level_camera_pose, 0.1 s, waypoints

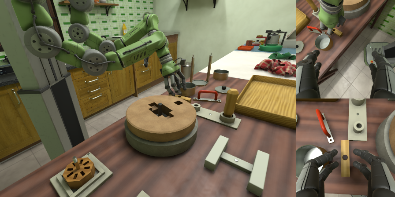R 137 309 673, 37 89 -27, -60 0 -80, 38, tips 18 -27 147, 18 27 147, -18 27 147, -18 -27 147. L 47 207 868, 12 83 -54, -99 16 2, 126, tips 18 74 147, 18 -74 147, -18 -74 147, -18 74 147. Base. Camera 366, -2 45 89, 100 5 0
R534577418537589473440500420038t500500500i500500500m500500500r500500500 L512552467512583446401516502126t500500500i500500500m500500500r500500500 B500500500

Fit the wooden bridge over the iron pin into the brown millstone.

R534578419537589473440500420039
